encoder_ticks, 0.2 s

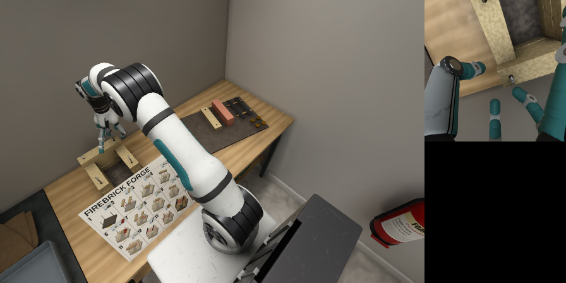R joints -4 47 73 0 59 -11, 716 46 214, 0 1 -100, 97 25 0, 57, tips 0 -37 147, 112 -36 130, 21 30 147, -22 30 147, -112 -37 130. Torso joints 781. Base. Camera -4 135 900, 43 -43 -80, -70 -71 0
2005,2587,2879,2053,2724,1925,57,0,-37,147,112,-36,130,21,30,147,-22,30,147,-112,-37,130,781,0,0,2048

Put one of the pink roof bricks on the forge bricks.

2054,2571,2931,2047,2693,1798,57,0,-37,147,112,-36,129,21,30,147,-22,30,147,-112,-37,130,781,0,0,2048
